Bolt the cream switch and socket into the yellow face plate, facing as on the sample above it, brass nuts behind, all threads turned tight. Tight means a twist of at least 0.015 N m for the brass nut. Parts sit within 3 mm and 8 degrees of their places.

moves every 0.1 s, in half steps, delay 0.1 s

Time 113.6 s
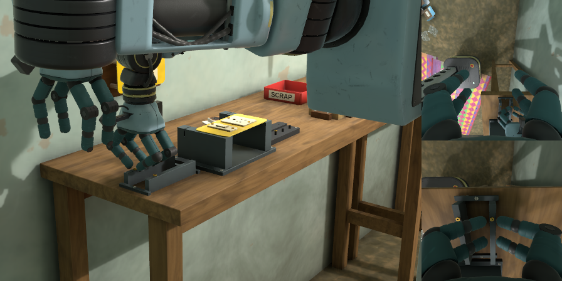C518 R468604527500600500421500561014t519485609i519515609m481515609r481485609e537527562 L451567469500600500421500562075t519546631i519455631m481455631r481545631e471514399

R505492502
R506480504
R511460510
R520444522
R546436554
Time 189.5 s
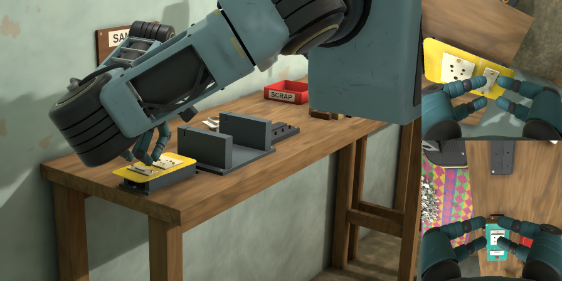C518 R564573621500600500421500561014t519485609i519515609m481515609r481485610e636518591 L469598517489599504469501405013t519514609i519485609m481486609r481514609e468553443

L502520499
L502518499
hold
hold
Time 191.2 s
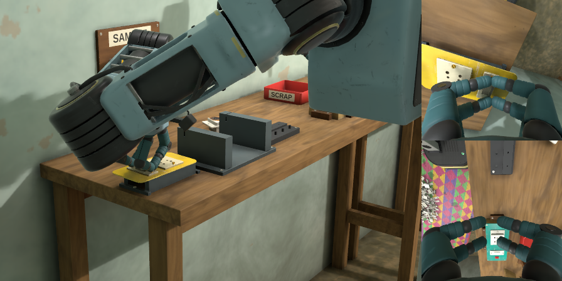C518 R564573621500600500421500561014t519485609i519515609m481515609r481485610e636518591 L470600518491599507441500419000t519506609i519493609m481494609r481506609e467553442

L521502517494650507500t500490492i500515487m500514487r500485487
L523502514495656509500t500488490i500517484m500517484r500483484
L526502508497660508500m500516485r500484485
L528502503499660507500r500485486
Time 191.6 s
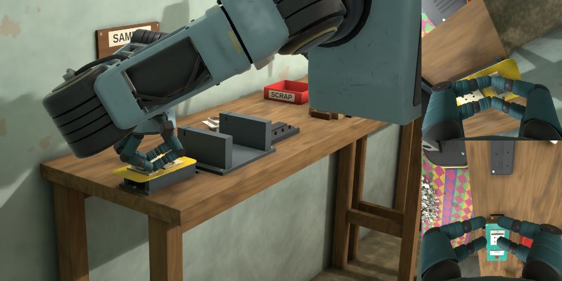C518 R564573621500600500421500561014t519485609i519515609m481515609r481485610e636518591 L473600520494599511400495492000t519505609i519493609m481495608r481505608e465549443

L527502497501660506500
L525502491502660504500
L523502488500660500500
L519502483499660498500
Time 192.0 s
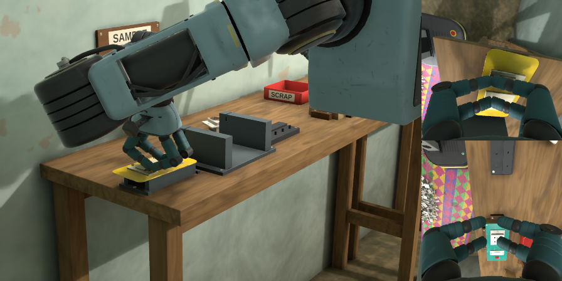C518 R564573621500600500421500561014t519485609i519515609m481515609r481485610e636518591 L477600519502599512424493564000t519505609i519493609m481495608r481505608e464546440

L515502480497660497500
L510502478495660498500
L506502478493660499500
L499502478491660500500
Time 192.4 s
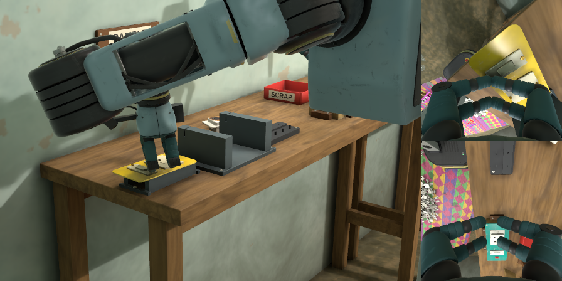C518 R564573621500600500421500561014t519485609i519515609m481515609r481485610e636518591 L478600515511599502513497599000t519505608i519493609m481495608r481505608e462542441

L495502478490660502500
L489502481491660504500
L486502482492660506500e490470498
L482502488492660508500
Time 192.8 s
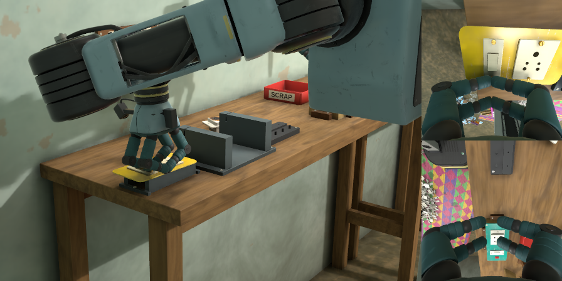C518 R564573621500600500421500561014t519485609i519515609m481515609r481485610e636518591 L477600512505599491579501562000t519505608i519493609m481495608r481505608e461539445

L479502492495660509500
L478502499499660507500
L477502503500660504500
L478502510500660504500t500490491i500518482
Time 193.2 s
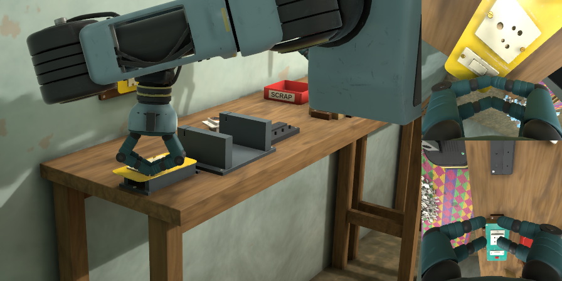C518 R564573621500600500421500561014t519485609i519515609m481515609r481485610e636518591 L472600511491599492594506467000t519505608i519493610m481495608r481505608e460535446

L481502512499652503500t500489491
L488502512498612501500
hold
L500502504500526500500
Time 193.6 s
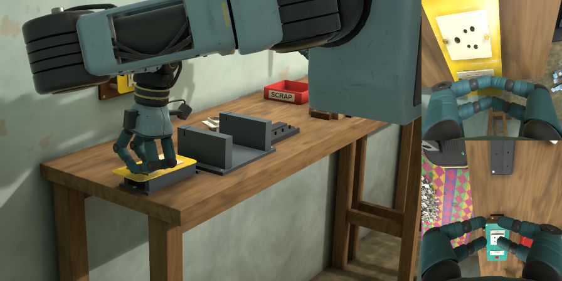C518 R564573621500600500421500561014t519485609i519515609m481515609r481485610e636518591 L470600512487599498560506421000t519505608i519493610m481495608r481505608e459532444

hold
hold
hold
hold
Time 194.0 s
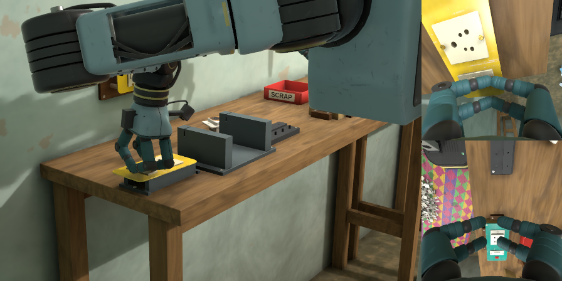C518 R564573621500600500421500561014t519485609i519515609m481515609r481485610e636518591 L470600513487599499559507419000t519505608i519493610m481495608r481505608e459532444

hold
hold
Lt500494496i500510492m500509494r500492494
L503498501500498500500t500500501i500500499m500501500r500501500
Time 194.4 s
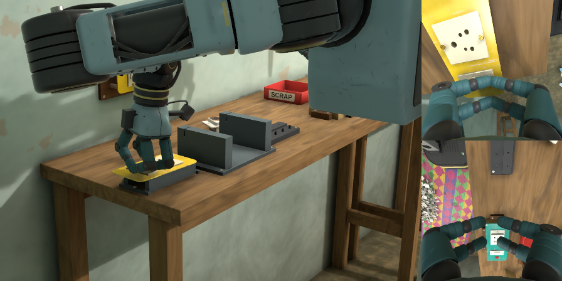C518 R564573621500600500421500561014t519485609i519515609m481515609r481485610e636518591 L470600513487599499559507420000t519505608i519493610m481495608r481505608e459532444

L504494498500486500500t500502500i500498500m500498500r500502500
L505490498500466500500t500509500i500492500m500492500r500508500
L511490495500426500500m500492500r500507500
L518494492500390500500t500507500
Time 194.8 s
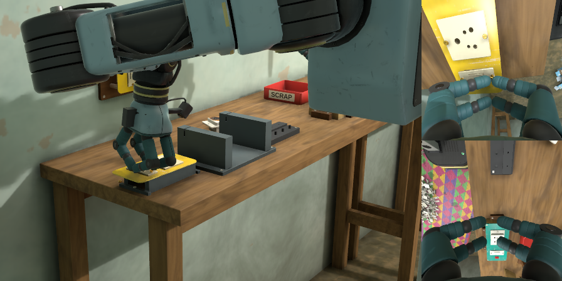C518 R564573621500600500421500561014t519485609i519515609m481515609r481485610e636518591 L470599512488599496577507436010t519513608i519487610m481488609r481512609e459532444

L523498492497366499500m500496500r500504500
L524500494499354498500r500502500
L526502500498350496500i500500499
L526502504499348494500
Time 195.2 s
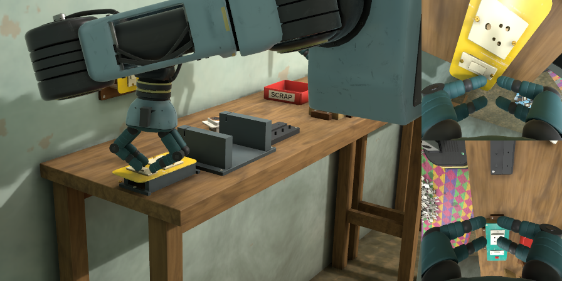C518 R564573621500600500421500561014t519485609i519515609m481515609r481485610e636518591 L474599511497599489599505511013t519514609i519485609m481486609r481514609e460536446

L526502508503348492500e502514471
L523502512505348491500
L520502515506348493500
L516500521508346494500
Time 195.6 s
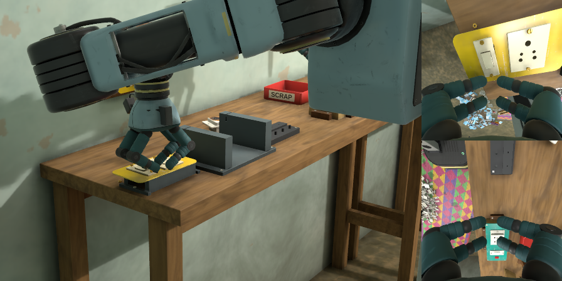C518 R564573621500600500421500561014t519485609i519515609m481515609r481485610e636518591 L477599512508599493566500575013t519514609i519486609m481485609r481514609e461538445

L512502523509346496500
L507502525508346499500
L502502525508348499500
L498502525506348499500
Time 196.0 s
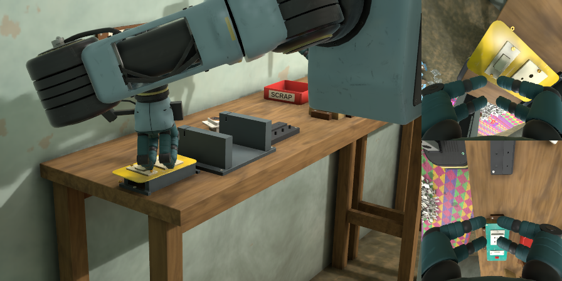C518 R564573621500600500421500561014t519485609i519515609m481515609r481485610e636518591 L478599517509599507476495597013t519514609i519486609m481485609r481514609e462542441

L493500523505348502500
L489500520503348501500
L486500517500348500500
L481502512499346498500
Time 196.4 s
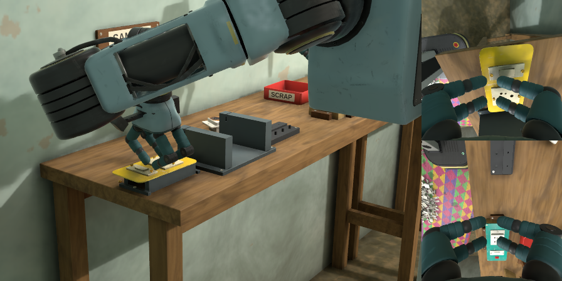C518 R564573621500600500421500561014t519485609i519515609m481515609r481485610e636518591 L476599519501599513417494556013t519514609i519486609m481485609r481514609e463545441

L479502507499346498500
L477502503500346496500
L480502498502348495500e505514482
L480502494503348492500
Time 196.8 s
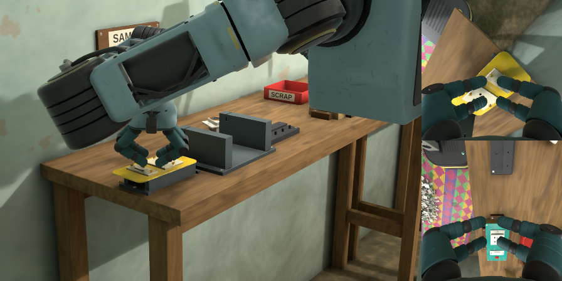C518 R564573621500600500421500561014t519485609i519515609m481515609r481485610e636518591 L472599520493599509407497464013t519514609i519486609m481485609r481514609e465548443

L484502488506348493500
L487502486506352493500
L492508486507382495500
L496514491504418498500
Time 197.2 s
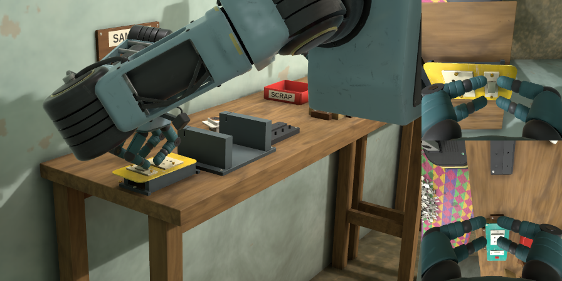C518 R564573621500600500421500561014t519485609i519515609m481515609r481485610e636518591 L469599518491599506451501413013t519514609i519486609m481485609r481514609e467552442

L498512495502456499500
hold
L503504501
hold
